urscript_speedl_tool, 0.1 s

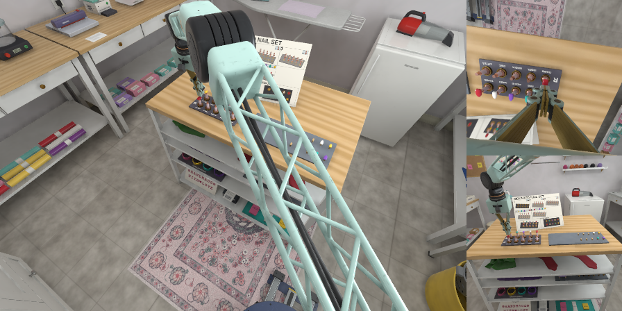R -166 685 919, 9 99 15, -86 0 51, 0. Camera 778, 0 80 60, 100 0 0

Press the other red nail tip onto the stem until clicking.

speedl(in_tool([0.004, 0.000, 0.029, 0.00, 0.00, 0.00]), a=5)
rq_move(255)
